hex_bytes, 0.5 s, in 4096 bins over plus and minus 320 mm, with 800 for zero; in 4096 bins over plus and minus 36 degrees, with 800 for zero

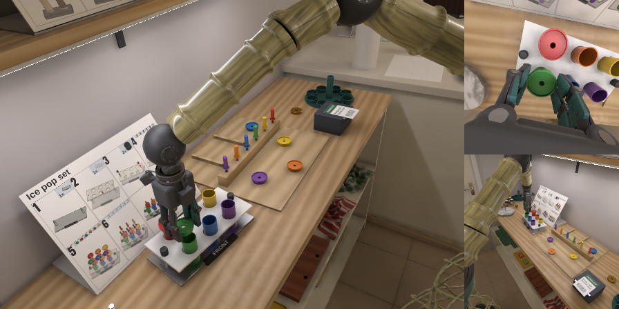R -173 620 604, -1 100 0, 65 0 76, 50. Base. Camera 1616, -5 58 82, 100 8 0

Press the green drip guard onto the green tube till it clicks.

7EC804820800800800A3F800800800
